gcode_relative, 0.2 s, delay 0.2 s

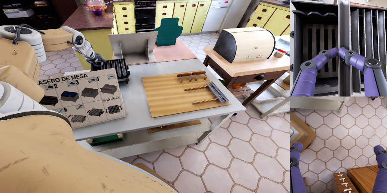R 247 -375 434, 42 11 -90, 64 -74 21, 126, tips 0 -74 146, 0 74 147. L 477 699 153, 46 27 -84, 74 -65 20, 0, tips 0 7 144, 0 -5 145. Base. Head 34 49. Camera 81 46 612, 54 37 -75, 56 -83 0

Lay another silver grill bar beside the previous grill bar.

T2 G91 G1 X1.3 Y2.3 Z-12.3 A0.3 B0.5 C0.2 S0.0
T2 M100 (thumb) 0.0 5.9 3.9
T2 M100 (index) 0.0 -7.1 7.1
